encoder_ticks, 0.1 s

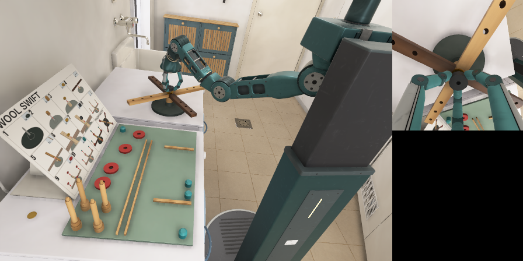R joints -51 58 68 -16 -88 -161, 485 452 114, 1 -1 -100, -89 -46 0, 29, tips 0 -22 151, 20 12 152, -20 11 152. Torso joints 589. Base. Camera -563 505 621, 79 -17 -58, -12 -99 12
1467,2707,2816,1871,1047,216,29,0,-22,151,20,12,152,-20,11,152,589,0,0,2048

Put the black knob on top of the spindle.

1444,2732,2752,1743,1013,405,14,0,10,132,-20,-11,118,19,-9,122,589,0,0,2048
